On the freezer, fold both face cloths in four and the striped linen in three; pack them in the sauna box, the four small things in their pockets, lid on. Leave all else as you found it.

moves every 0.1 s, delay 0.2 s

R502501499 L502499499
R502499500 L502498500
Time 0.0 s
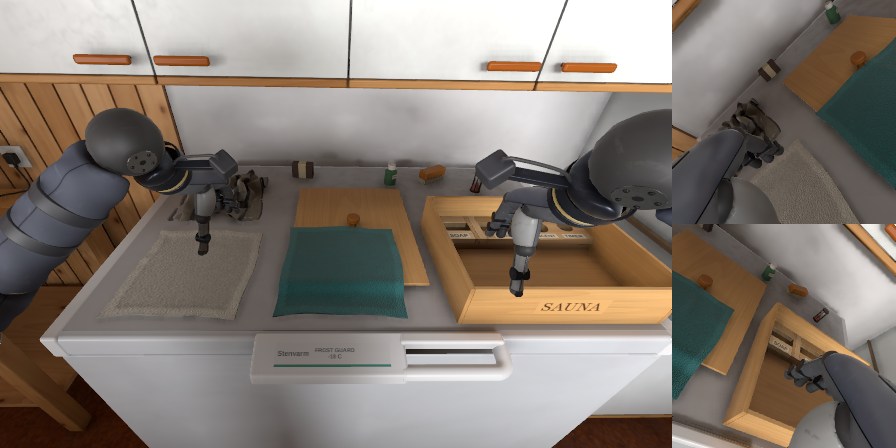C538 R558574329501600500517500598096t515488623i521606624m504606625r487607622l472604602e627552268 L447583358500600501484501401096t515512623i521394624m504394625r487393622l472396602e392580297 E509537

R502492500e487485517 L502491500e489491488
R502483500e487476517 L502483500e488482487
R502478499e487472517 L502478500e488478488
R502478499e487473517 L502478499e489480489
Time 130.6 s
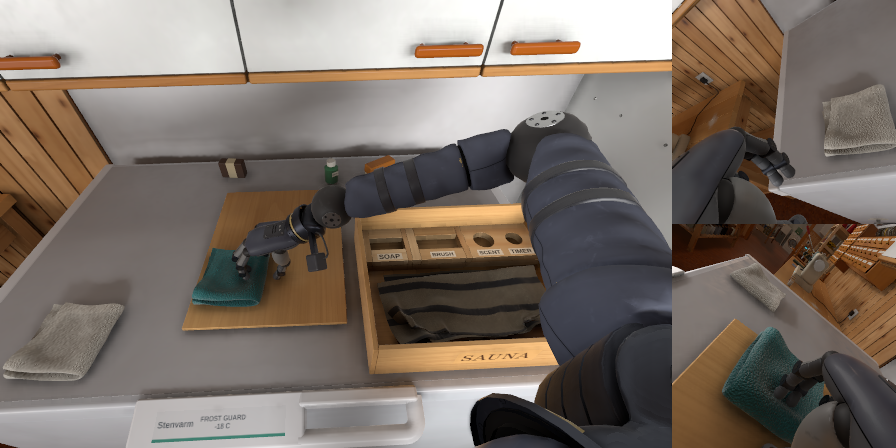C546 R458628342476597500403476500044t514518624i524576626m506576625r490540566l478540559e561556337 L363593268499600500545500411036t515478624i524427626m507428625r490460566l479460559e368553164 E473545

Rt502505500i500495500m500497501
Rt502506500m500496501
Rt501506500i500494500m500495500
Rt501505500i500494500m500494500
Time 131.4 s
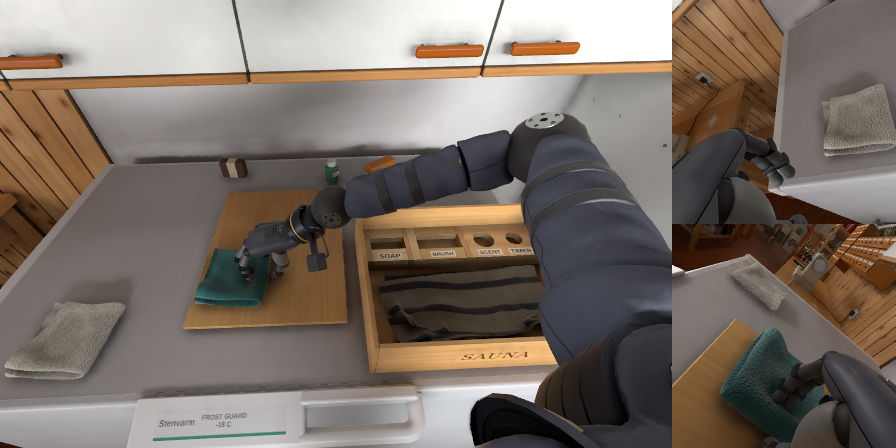C546 R458629343477597500403477500032t515523624i524570626m507571626r490540566l478540559e562557338 L364593269500600500545500411036t515478624i524427626m507428625r490460566l479460559e368554166 E473545

Rt500504500i499492499
Rt500504500m500495500
Rt500505500i499493500m500495500
Rt500505500i500498500m500494500
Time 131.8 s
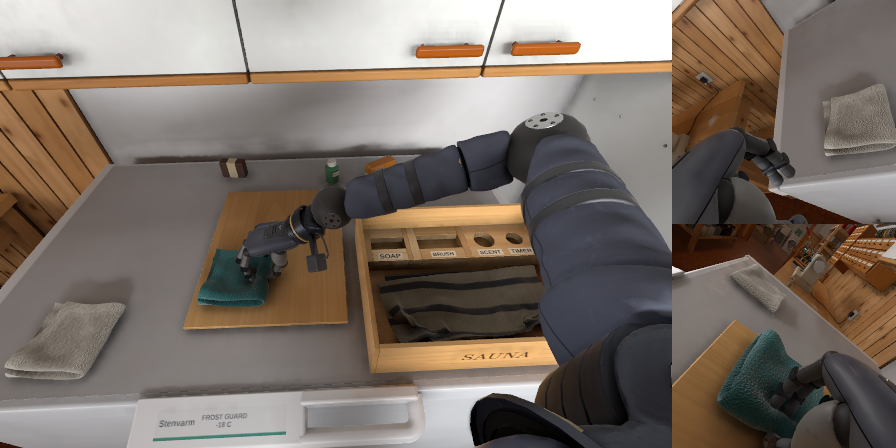C546 R458628342476597501403476500021t515528624i524563626m507564625r490540566l478540559e562557338 L363593268500600500545500411036t515478624i524427626m507428625r490460566l479460559e369553165 E473545

Rt500506500i500499499m500494500
Rt500507499m499493499
Rt500508499m499498499
Rt501511497i499493499m499493497 L498502502
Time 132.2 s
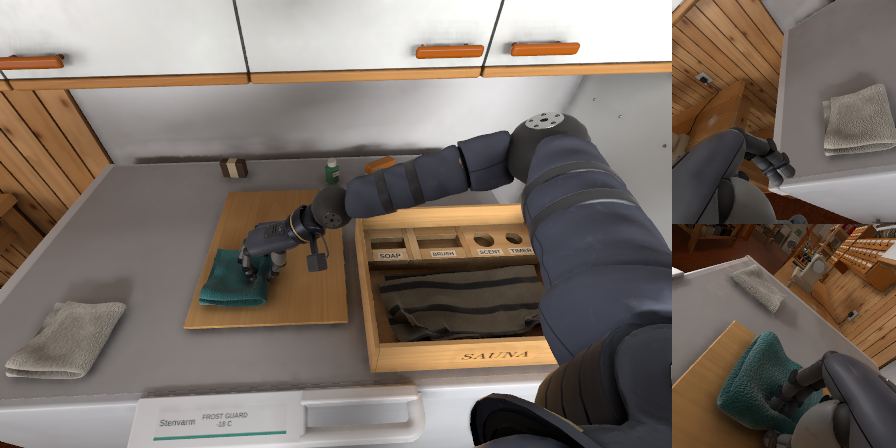C546 R458628343476597501403476500017t515530625i524562626m507561627r490540566l478540559e562557338 L364593269500600500545500411036t515478624i524427626m507428625r490460566l479460559e369554166 E473545

Rt502527489i498485495m499485492r500500497l501500498
Rt504539479i496477491m499477488
Rt505539476i496477489m499477487r500500497l501501497
Rt505537478i496478490r500500497
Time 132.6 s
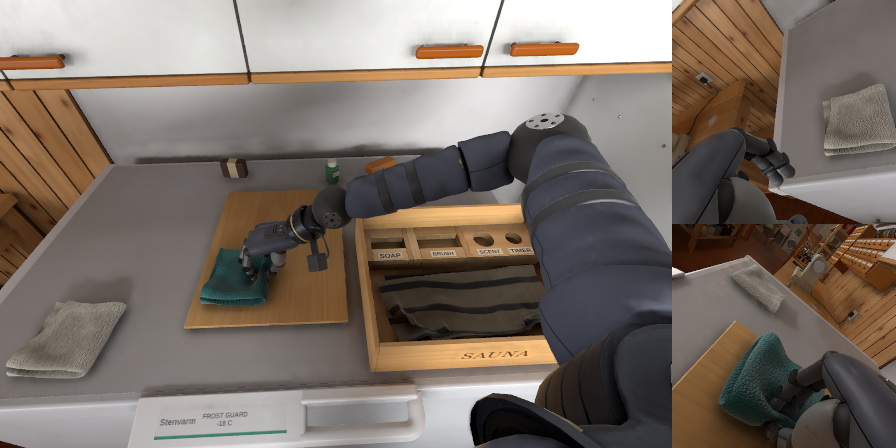C546 R458628343476597501403476500007t516538624i524559626m506560626r490540565l478540559e562557339 L364593269500600500545500411036t515478624i524427626m507428625r490460566l479460559e369554167 E473545

R501504502r500500497l500500498
R501496502t505537478m500477488r500500497l500500498
R501485502t504538477i494478490m500477487r500500497l500500498e515488495
R504471502m499477487l500501498e521481493
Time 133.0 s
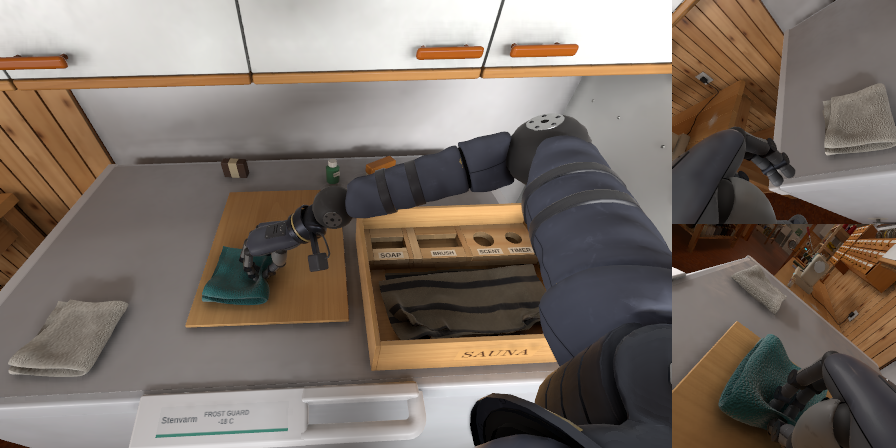C545 R459628344476597501403476500003t517540623i526558625m505558625r490540561l479540556e563557340 L364593270500600500545500411036t515478624i524427626m507428625r490460566l479460559e369554169 E473545

R507461501500500500500i494477490r500501497l500501498e525479491 Le501498498
R510455498m499477487l500501498e527480489
R512453497i497477489l500501498e531479486
R514454495i498476489r499501499
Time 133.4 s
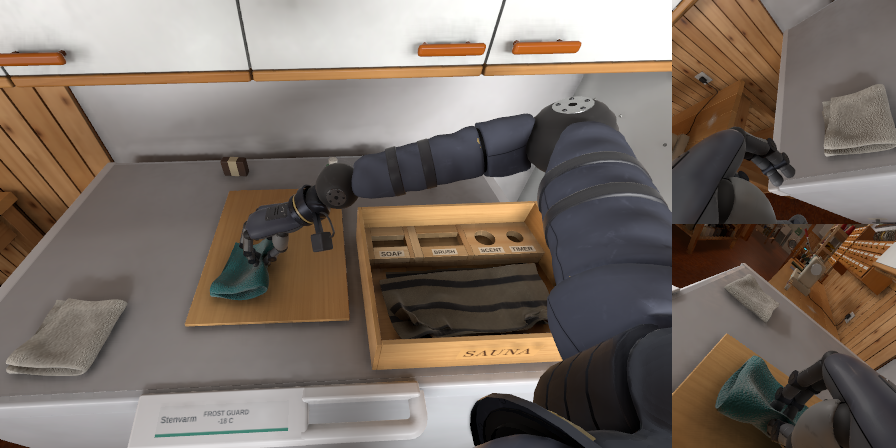C546 R461616344476597501403476500003t517540623i522558625m506557625r490540558l478541553e568551338 L365593270500600500545500411036t515478624i524427626m507428625r490460566l479460559e369554169 E473545

R515454493t505539476
R521457491500499500500t504540476m499477486r500502499
R529463490
R536471490500499501500
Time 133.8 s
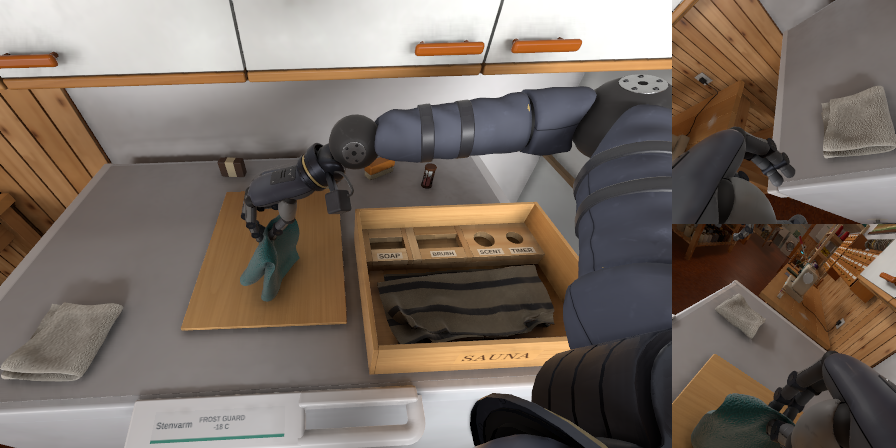C546 R467595340476597500403476500003t517539623i524557626m505557626r490542556l478542551e575543330 L363592268499600500545500411036t515478624i524427626m507428625r490460566l479460559e368553164 E473545

R542478492e552511463
R546486494499500502500
R548492494499499502500
R549496495499499502500
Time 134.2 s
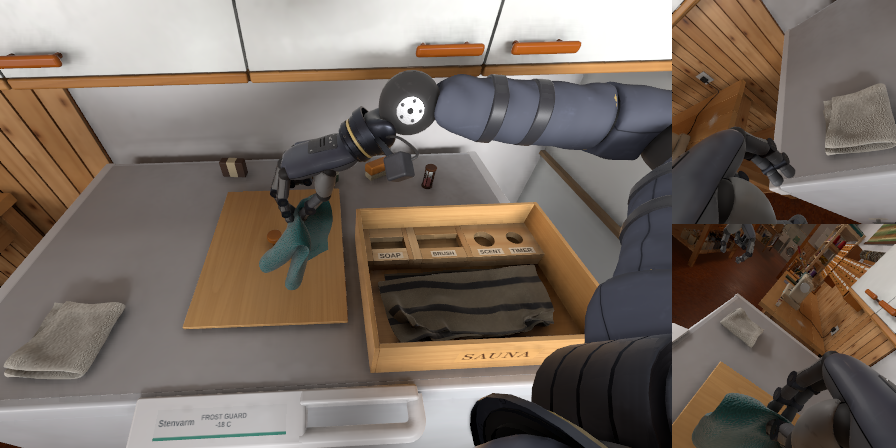C546 R484581337475597501403475499003t518539623i525557626m506557626r490543556l478542551e593544321 L363593268500600500545500411036t515478624i524427626m507428625r490460566l479460559e369554165 E473545

R549498494499499502500
R550499493499499502500
R549499492499499502500
R548498491m498476486
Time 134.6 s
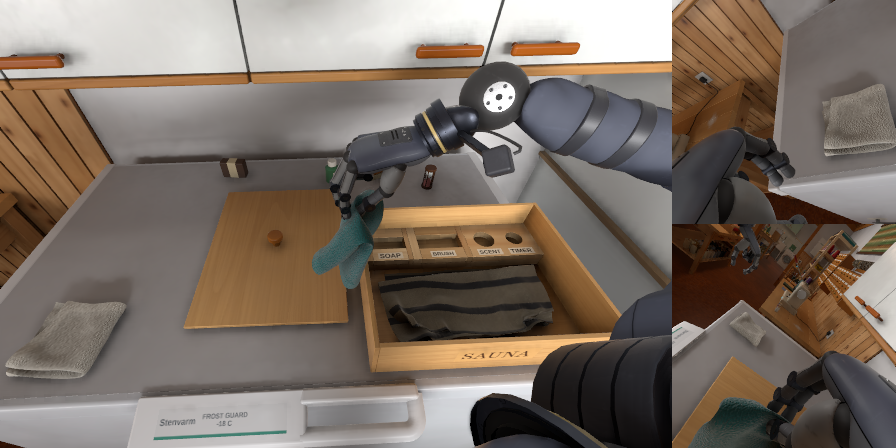C546 R506577334471596500404471498003t518540623i525557626m506557626r490543556l478542551e610553303 L364593269500600500545500411036t515478624i524427626m507428625r490460566l479460559e368554166 E473545

R547498489500499501500e516527451
R546501489500499501500
R545504491499499501500
R545508493
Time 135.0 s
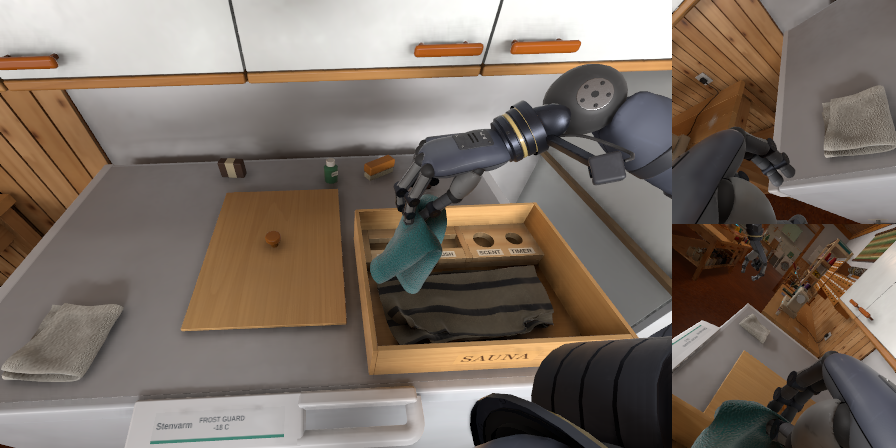C546 R527576328467595500406467497002t518540623i525558626m506557626r490543556l478542551e618562282 L363593268499600500545500411036t515478624i524427626m507428625r490460566l479460559e368553164 E473545

R543511495
R535511498
R525509500e500510482
R512506502e499508492
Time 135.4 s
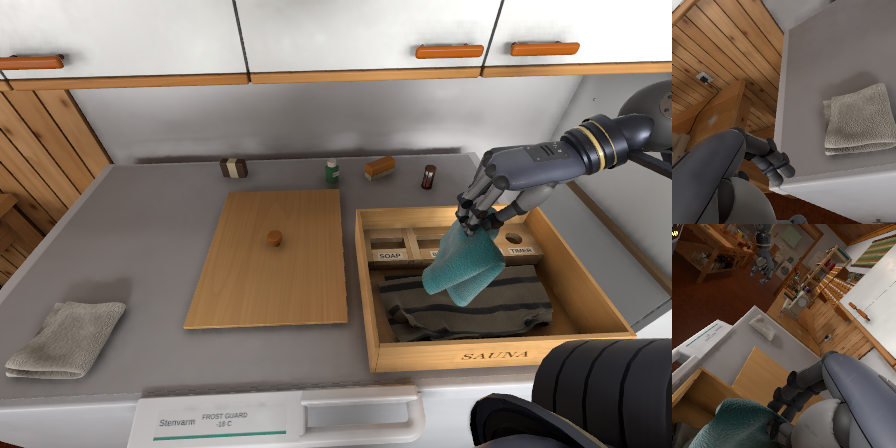C546 R546577325466594500406466496002t518540623i525558626m506557626r490543556l478542551e621570267 L363593268500600500545500411036t515478624i524427626m507428625r490460566l479460559e369554166 E473545

R503504503e499504497
hold
hold
hold
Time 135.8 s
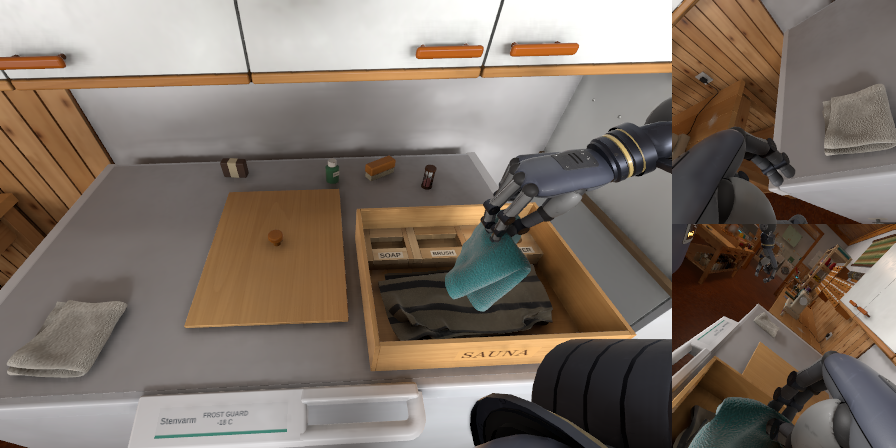C546 R555580325466594499406466496002t518540623i525558626m506557626r490543556l478542551e621573265 L364593270500600500545500411036t515478624i524427626m507428625r490460566l479460559e368554168 E473545

hold
R496500499
R494500499
R493500499
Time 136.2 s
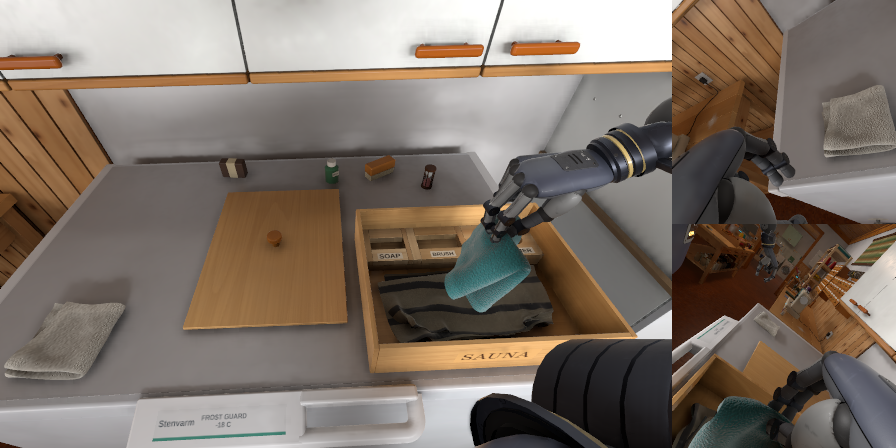C546 R555580324466594499406466496003t518540623i525558626m506557626r490543556l478542551e620573263 L363593269499600500545500411036t515478624i524427626m507428625r490460566l479460559e368554166 E473545

hold
R497500500
hold
hold
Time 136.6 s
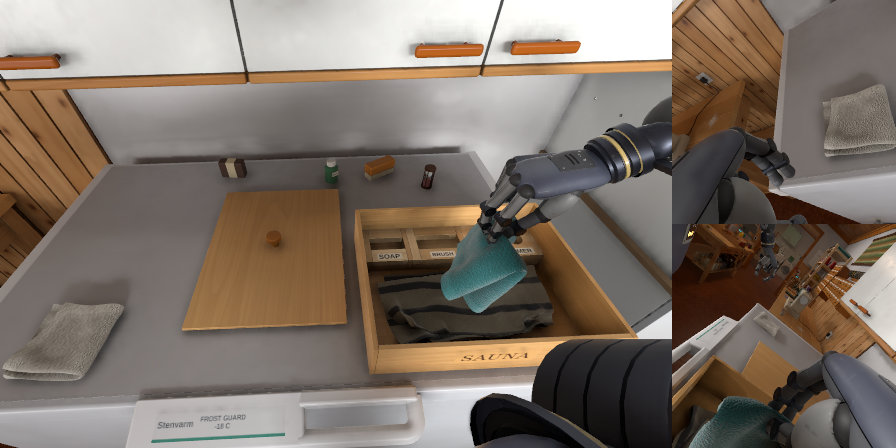C546 R554580324466594499406466496003t518540623i525558626m506557626r490543556l478542551e620572263 L363593268500600500545500411036t515478624i524427626m507428625r490460566l479460559e368553165 E473545

hold
hold
hold
hold
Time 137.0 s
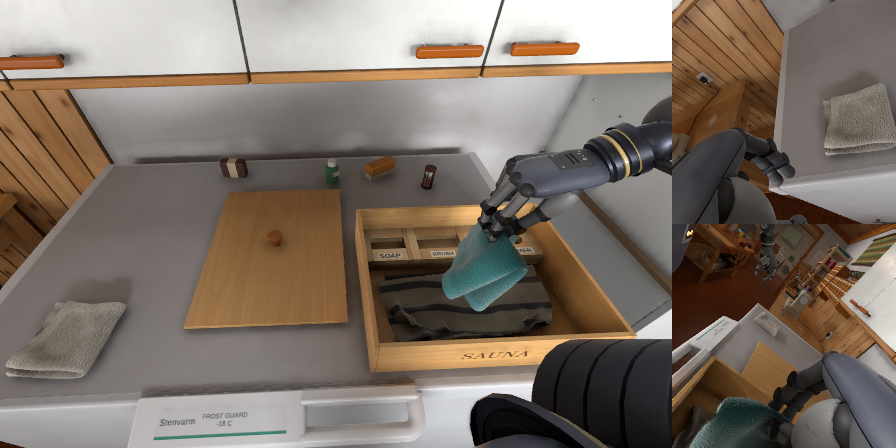C546 R554580325466594499406466496003t518540623i525558626m506557626r490543556l478542551e621572264 L363593269500600500545500411036t515478624i524427626m507428625r490460566l479460559e368554167 E473545

hold
hold
hold
hold
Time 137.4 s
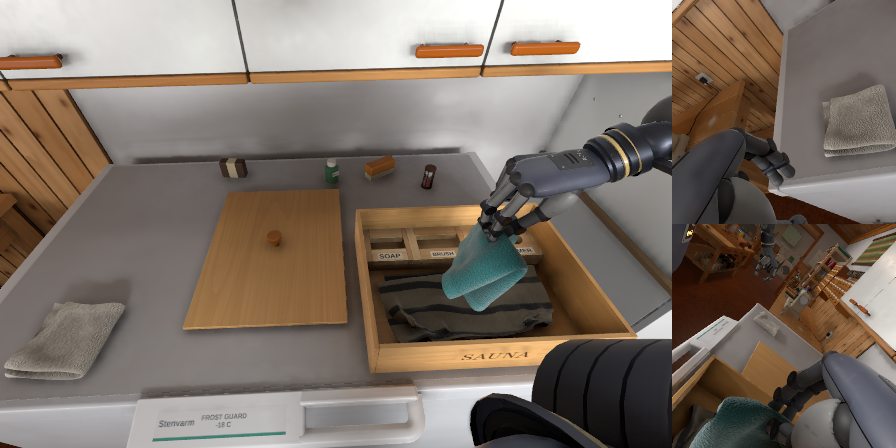C546 R554580325466594499406466496003t518540623i525558626m506557626r490543556l478542551e621572264 L363593269499600500545500411036t515478624i524427626m507428625r490460566l479460559e368554166 E473545

hold
hold
hold
hold
